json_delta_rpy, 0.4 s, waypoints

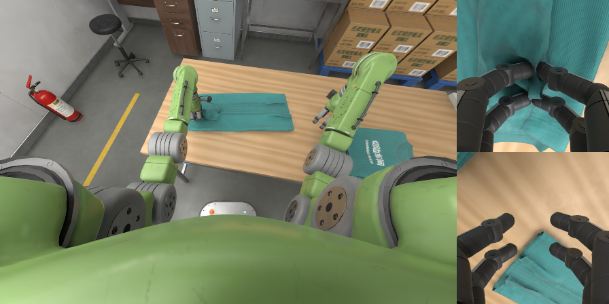R 491 -416 957, 0 0 -100, -64 77 0, 36, tips 19 -26 146, 18 26 146, -18 26 146, -18 -26 146. L 605 167 834, 0 0 -100, -100 -6 0, 0, tips 18 9 144, 18 -7 143, -18 -8 144, -18 7 143. Base. Head 0 66. Camera 94 -1 1513, 40 0 -91, 0 -100 0

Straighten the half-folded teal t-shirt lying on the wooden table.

{"right": {"position": {"x": -0.3, "y": -0.2, "z": 0.2}, "rotation": {"roll": 0.0, "pitch": 0.2, "yaw": 0.2}, "thumb": {"thumb_x": 0.0, "thumb_y": 0.7, "thumb_z": -0.1}, "index": {"index_x": 0.0, "index_y": -0.9, "index_z": -0.2}, "middle": {"middle_x": 0.0, "middle_y": 0.1, "middle_z": -0.1}, "ring": {"ring_x": 0.0, "ring_y": 0.8, "ring_z": 0.0}}, "left": {"position": {"x": -5.6, "y": 0.2, "z": 37.4}, "rotation": {"roll": 0.0, "pitch": 0.1, "yaw": 0.0}, "thumb": {"thumb_x": 0.0, "thumb_y": -21.7, "thumb_z": -12.2}, "index": {"index_x": 0.0, "index_y": 28.4, "index_z": -17.7}, "middle": {"middle_x": 0.0, "middle_y": 31.1, "middle_z": -19.0}, "ring": {"ring_x": 0.0, "ring_y": -29.9, "ring_z": -18.1}}, "base": {"forward": 0.6, "left": 0.0, "turn_left": 0.0}, "head": {"pan": 0.1, "tilt": -0.1}}
